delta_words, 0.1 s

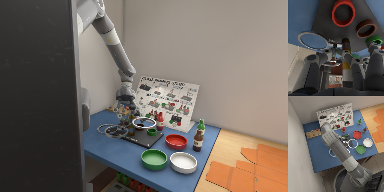R -87 406 902, 2 86 -51, 100 1 4, 0, tips 0 -13 176, 30 100 173, 0 10 178, -30 107 171. Base. Camera 499, 1 29 96, 100 -5 0

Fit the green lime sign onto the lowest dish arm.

R down 2 near 1 tipaway 1t500505498m500492497r500504497 B500500500
